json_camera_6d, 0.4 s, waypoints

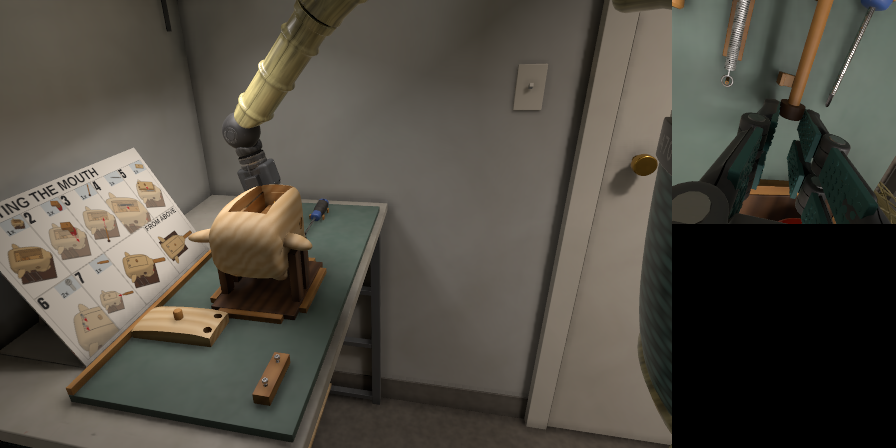R -148 -10 1078, 30 89 35, 93 -19 -32, 19. Base. Camera 1329, -4 -91 -42
{"arm": {"position": [-0.148, -0.010, 1.078], "rotation": [0.216, -0.421, 0.881, 0.929, -0.188, -0.318], "gripper": 0.019}, "base": [0.000, 0.000, 0.000]}

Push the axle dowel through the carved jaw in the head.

{"arm": {"position": [-0.143, -0.155, 0.997], "rotation": [-0.227, -0.396, 0.890, 0.925, -0.373, 0.070], "gripper": 0.000}, "base": [0.000, 0.000, 0.000]}
